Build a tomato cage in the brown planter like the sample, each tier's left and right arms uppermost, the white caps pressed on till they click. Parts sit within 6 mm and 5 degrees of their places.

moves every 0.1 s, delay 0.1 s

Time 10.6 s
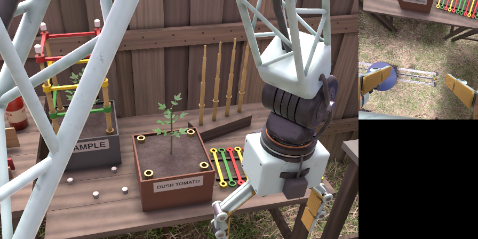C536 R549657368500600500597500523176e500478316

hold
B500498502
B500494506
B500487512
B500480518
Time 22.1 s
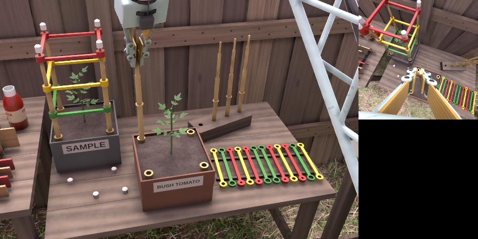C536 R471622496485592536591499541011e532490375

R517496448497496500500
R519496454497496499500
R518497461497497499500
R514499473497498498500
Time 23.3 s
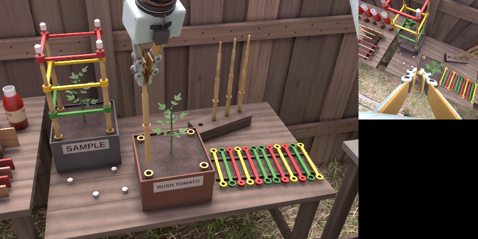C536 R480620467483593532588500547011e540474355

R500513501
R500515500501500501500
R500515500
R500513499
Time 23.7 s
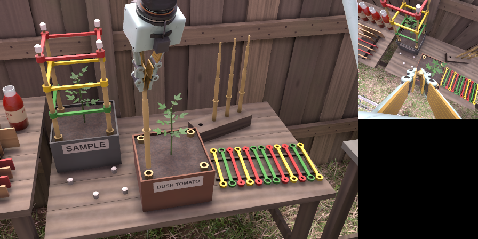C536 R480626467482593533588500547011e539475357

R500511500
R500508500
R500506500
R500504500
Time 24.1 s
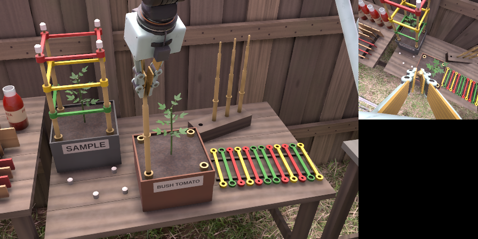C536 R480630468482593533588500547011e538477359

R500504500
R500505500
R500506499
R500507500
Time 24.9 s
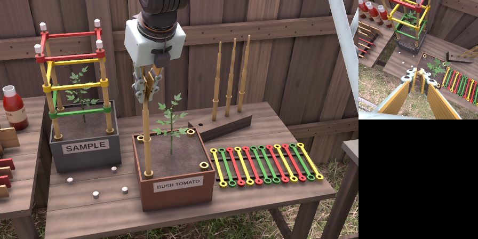C536 R480634467482593533588500547011e537478361

R500532500
R500536500
R500524499500500500528
R500512499
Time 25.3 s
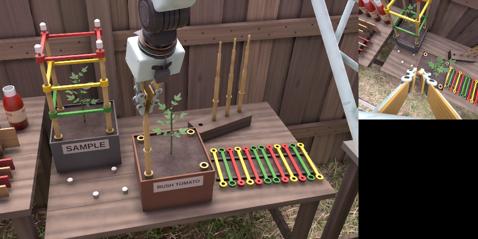C536 R480645467482593533588500547011e534483366

hold
hold
hold
hold
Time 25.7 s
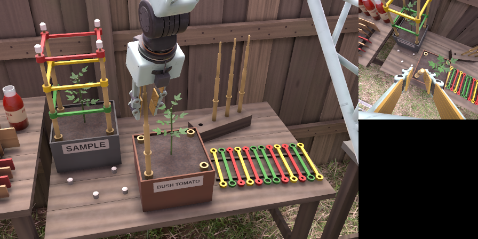C536 R480647467482593533588500547040e534484367

hold
hold
hold
hold
R494498512500501500500
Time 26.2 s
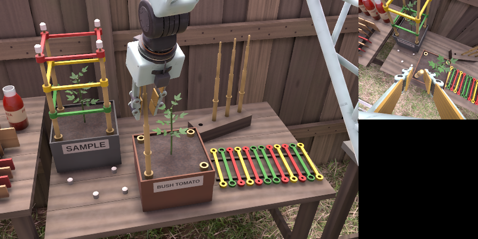C536 R480647467482593533588500547040e533484367

R489496525501503500500
R489494540502505500500
R496492548503506501500
R510491551503506501500
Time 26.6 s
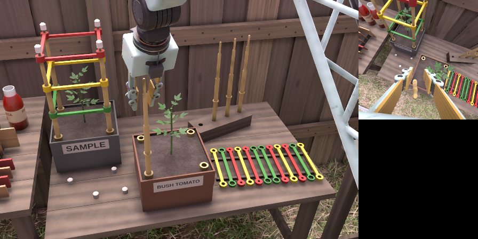C536 R477644483484592535591500541040e531489374

R524492549503505501500
R533491546503505502500
R537493545503505502500
R538494544504504501500
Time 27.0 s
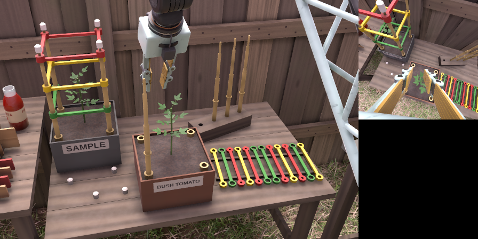C536 R488642500486592537594500535040e536493380

R538493544504504500500
R538493544504505500500
R537495544503505500500
R537494544503505500500
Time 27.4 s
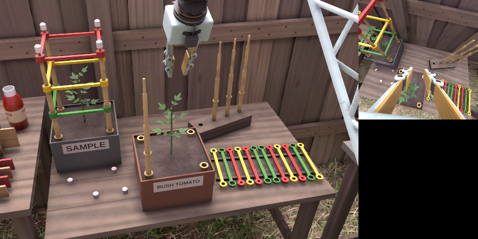C536 R506639520487590541596500529040e547499390

R537493544503505500490
R537495544503505500500
R536494544504505500500
R537494544504505500500
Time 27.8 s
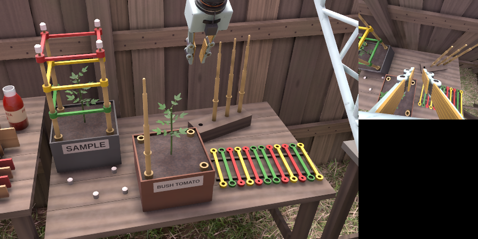C536 R521636535490590543597500523030e552504397

R537493544504505500500
R537493544504505500500
R536493544504505500500
R536493544503504500500
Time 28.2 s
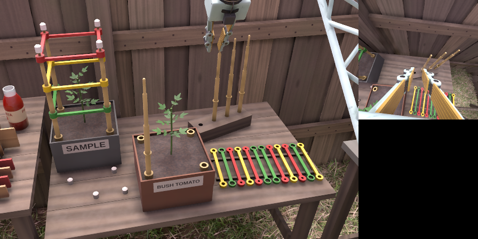C536 R537633553492588546599500517030e560512405

R537493544503504500500
R536493544504505500500
R536493544505505500500
R536495545504505500500
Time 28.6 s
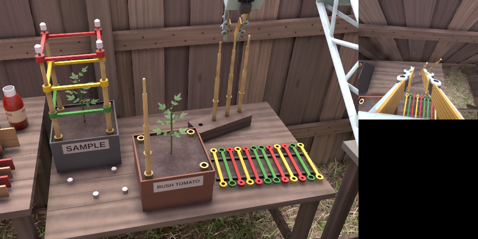C536 R554630571495587548599500511030e568525415

R536497544504505500500
R531500541504504500500
R527502535504503500500
R519503526504503500500
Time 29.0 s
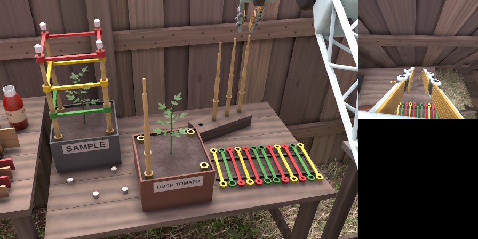C536 R569629587497587550600500505030e575544426

R512504518
R505501509
hold
hold
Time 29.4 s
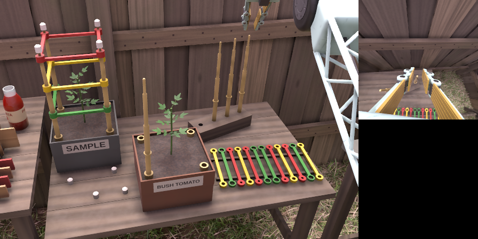C536 R574630593498585552600500503030e578557431

hold
R499512501
R498525502501501500500
R499539502
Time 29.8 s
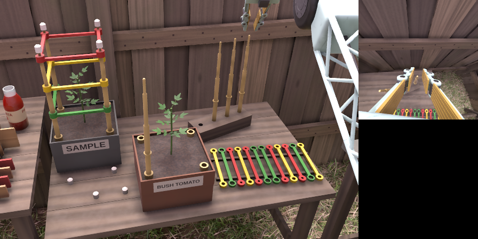C536 R574633594499585553600500503030e578556431

R499543500
R500546500
R500548501
R500544500
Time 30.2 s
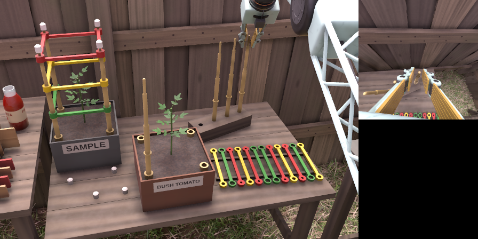C536 R573651594499585553600500502030e577559432

R500537500
R500527499
R501518500
R501509500
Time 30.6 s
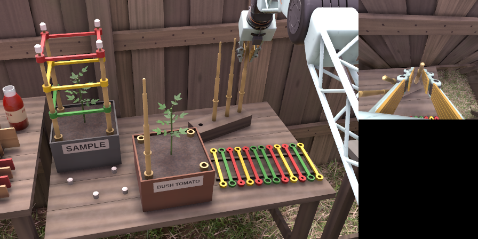C536 R573666594499584554600500502030e577565434

R500503500
hold
hold
R500500500500500500470
hold
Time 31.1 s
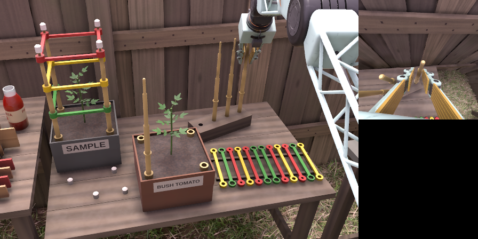C536 R573667594499584554600500502030e577567435

hold
hold
hold
hold
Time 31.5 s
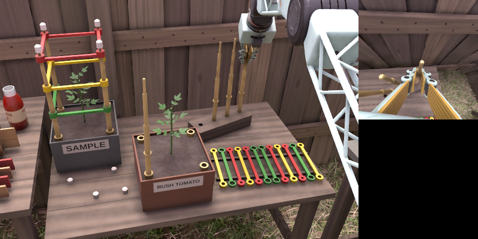C536 R573667594499584554600500502012e577566435

R500498500
R500486500
R500472500
R500460499
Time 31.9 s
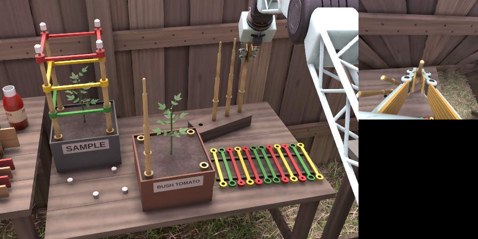C536 R573662594499584554600500502011e577563434

R501460497
R504466488499498500500
R506474475500497500500
R501484463500496501500
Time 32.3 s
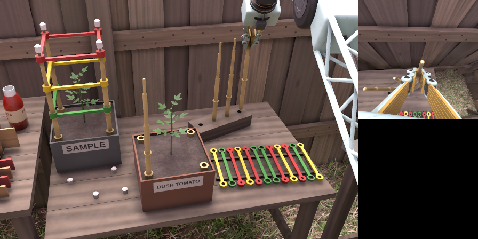C536 R574648591499584554600499504011e578556431

R493488455499496500500
R480488455497495500500
R467489458495495499500
R458488462495495499500
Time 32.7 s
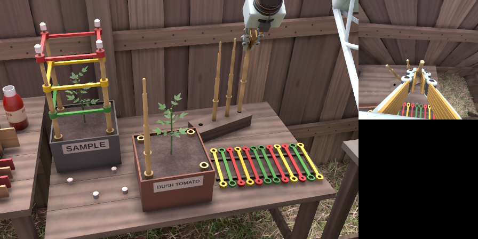C536 R569643573494583556600500510011e578529418

R454488465497495500500
R453488468498495500500
R452488469498495500500
R451488470497495500500
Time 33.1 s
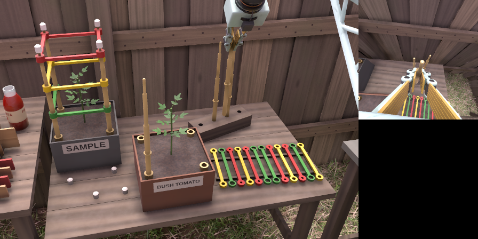C536 R549637560491583555599499516011e569516409

R451489470498495500500
R451489471498494500500
R451489471499494501500
R452488471499495501500
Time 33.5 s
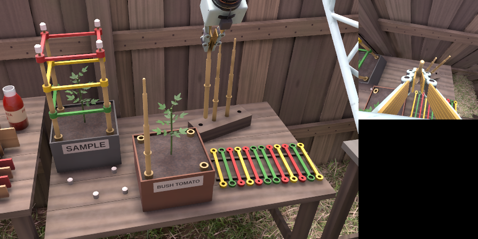C536 R528632548488584553597499524011e559507401

R452489470499495500500
R452488470498494500500
R452489470498494501500
R452489470499495501500
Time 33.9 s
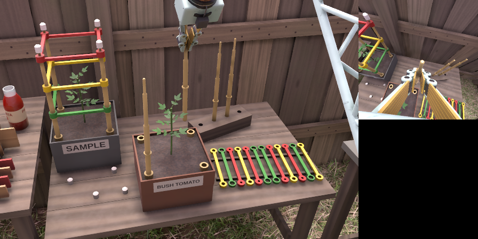C536 R507627536484584552595499531011e550501393

R453490469499495501500
R452491468499495500500
R453491469499494500500
R457492471499495500500
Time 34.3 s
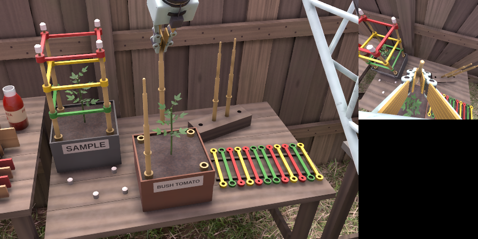C536 R486623524481584550593499537011e541496385

R463493475499496501500
R472494481499496501500
R481495487
R491498494
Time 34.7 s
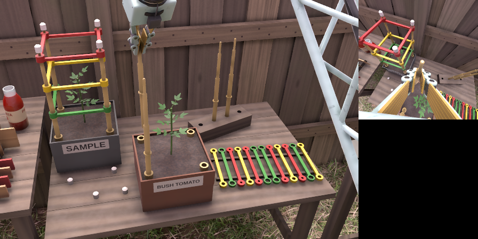C536 R470620514478584549591499542011e534493379

R497500498500499501500
R500500500
hold
hold
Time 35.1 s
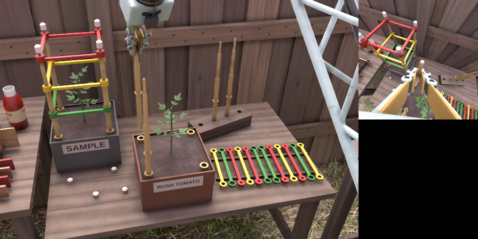C536 R470620513477584549590500543011e534492378

R500504501
R500508502
R499513502
R499515501
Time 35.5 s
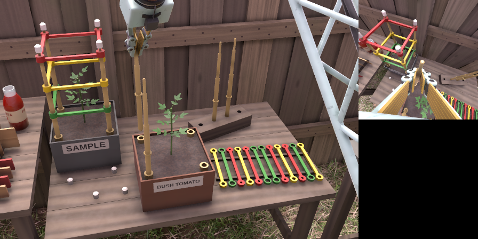C536 R469622514477584548590500543011e533493379

R500515501
R500514501
R500511500
R500508500
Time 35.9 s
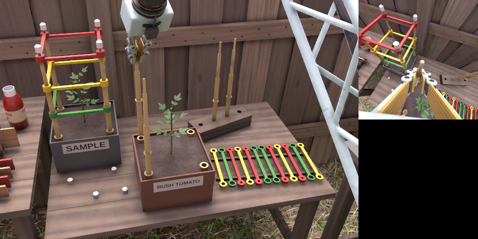C536 R469629514477584549590500543011e532496382

R500505500
R500504500
R500504500
R500504500
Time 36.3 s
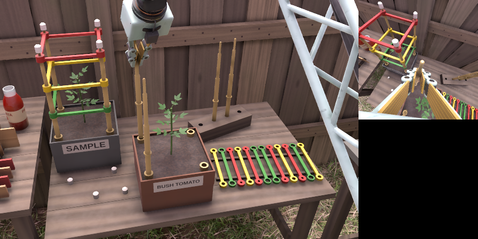C536 R469631514477584549590500543011e532497383

R500506500
R500508500
R500506500
hold
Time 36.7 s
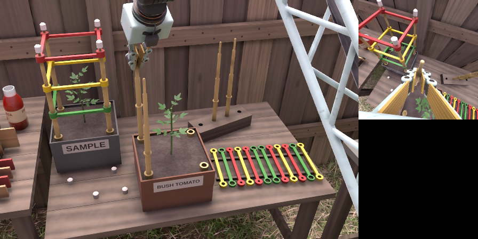C536 R469634514477584548590500543011e531498384

hold
hold
R500517500
R500532500
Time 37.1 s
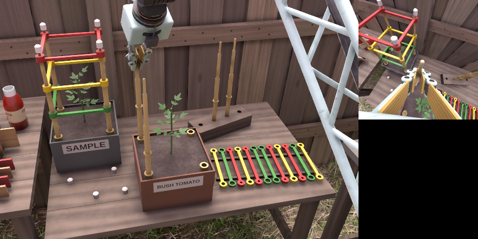C536 R469634514477584549590500543011e531498384

R500536501
R500525499501500500528
R501511499500500500500
R500506500
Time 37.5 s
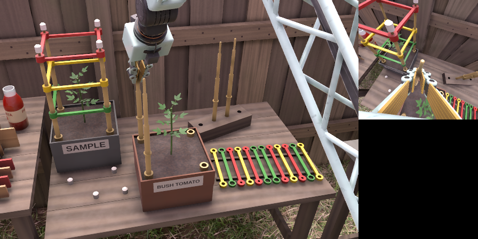C536 R469647514477584549590500543016e529503388

hold
hold
hold
hold
